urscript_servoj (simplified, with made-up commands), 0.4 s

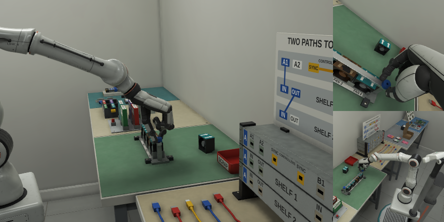R joints 11 -1 116 -9 29 -5, 618 -86 104, 4 -1 -100, 98 -21 4, 0, tips 4 51 176, 38 79 178, 9 63 108, -13 56 96, -30 57 85. Torso joints 407. Base. Camera 120 -1239 530, 41 88 -25, 90 -43 -4
servoj([0.1870, -0.0190, 2.0330, -0.1578, 0.5123, -0.0880])
rq_move(255)
set_thumb([0.004, 0.051, 0.176])
set_index([0.038, 0.079, 0.178])
set_middle([0.009, 0.063, 0.108])
set_ring([-0.013, 0.056, 0.096])
set_little([-0.030, 0.057, 0.085])
set_torso([0.407])
set_base([0.000, 0.000, 0.0000])

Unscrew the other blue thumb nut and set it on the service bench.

servoj([0.1882, -0.0166, 2.0329, -0.1541, 0.5084, -0.0910])
rq_move(230)
set_thumb([0.015, 0.041, 0.176])
set_index([0.028, 0.090, 0.178])
set_middle([0.009, 0.063, 0.107])
set_ring([-0.013, 0.056, 0.095])
set_base([0.000, 0.000, -0.0001])
